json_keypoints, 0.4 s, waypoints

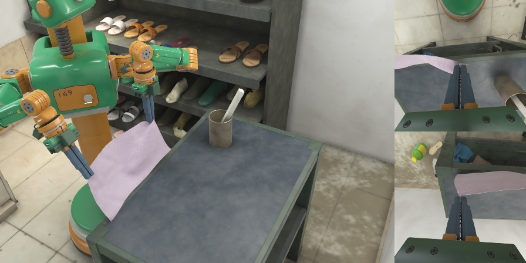R 479 22 162, 34 37 -87, -69 72 3, 1. L 274 225 162, 4 0 -100, -70 71 -3, 2. Camera 1278 155 877, -77 17 -62, 25 97 -4
{"right": {"points": [438.0, -21.8, 266.4, 486.0, 14.6, 162.1, 471.1, 30.0, 162.8]}, "left": {"points": [269.8, 225.5, 281.8, 266.7, 232.8, 161.5, 281.8, 217.5, 162.1]}}

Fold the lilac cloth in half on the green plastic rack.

{"right": {"points": [440.3, -38.0, 300.2, 488.0, 6.8, 199.1, 472.1, 19.6, 199.3]}, "left": {"points": [249.3, 192.1, 318.7, 245.0, 197.1, 198.4, 260.5, 184.5, 199.0]}}
